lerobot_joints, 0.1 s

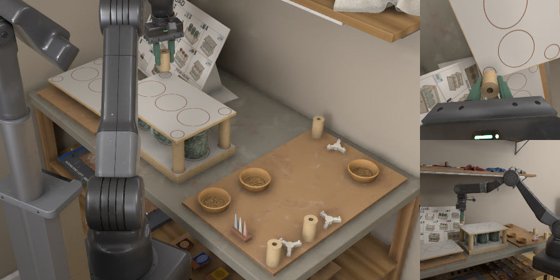R joints -28 54 41 0 85 -26, 685 261 204, 0 0 -100, -81 58 0, 33. Torso joints 498. Base. Camera -771 -671 1142, 72 38 -58, 47 -88 1
{"j1.pos": -28.1, "j2.pos": 53.9, "j3.pos": 41.5, "j4.pos": 0.0, "j5.pos": 84.5, "j6.pos": -26.1, "grip.pos": 30, "t1.pos": 498.3, "forward.pos": 0.0, "left.pos": 0.0, "turn_left.pos": 0.0}

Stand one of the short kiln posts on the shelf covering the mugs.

{"j1.pos": -28.0, "j2.pos": 54.3, "j3.pos": 41.9, "j4.pos": 0.0, "j5.pos": 83.7, "j6.pos": -26.2, "grip.pos": 21, "t1.pos": 498.3, "forward.pos": 0.1, "left.pos": 0.1, "turn_left.pos": 0.0}
